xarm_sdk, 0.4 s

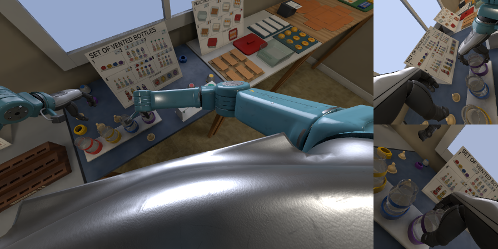R 467 110 92, 0 -1 -100, 94 35 0, 54, tips 16 10 125, 21 78 126, 4 79 126. L 449 299 204, 0 0 -100, -94 34 0, 51, tips 15 -14 125, 21 -80 126, 4 -79 126. Base. Camera 96 -15 644, 41 -10 -91, -25 -97 0
right.set_servo_cartesian([467.4, 109.7, 91.7, -179.9, 0.4, 110.3])
right.set_gripper_position(475)
right.move_thumb(15.5, 9.8, 124.6)
right.move_index(21.2, 78.3, 125.9)
right.move_middle(3.9, 78.7, 125.6)
left.set_servo_cartesian([448.8, 299.3, 204.1, 179.8, -0.1, -110.2])
left.set_gripper_position(450)
left.move_thumb(14.9, -13.7, 124.6)
left.move_index(21.1, -79.8, 125.8)
left.move_middle(4.1, -79.1, 125.9)
base.move(0.0, 0.0, 0.0)

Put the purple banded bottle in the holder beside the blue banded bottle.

right.set_servo_cartesian([467.3, 109.8, 99.0, -179.9, 0.4, 110.3])
right.set_gripper_position(594)
right.move_thumb(15.5, 3.7, 124.6)
right.move_index(21.1, 87.4, 125.8)
right.move_middle(3.9, 87.3, 125.6)
left.set_gripper_position(227)
left.move_thumb(15.0, -26.7, 124.6)
left.move_index(21.1, -67.1, 125.8)
left.move_middle(4.2, -66.7, 125.8)
base.move(0.3, -0.1, 0.0)
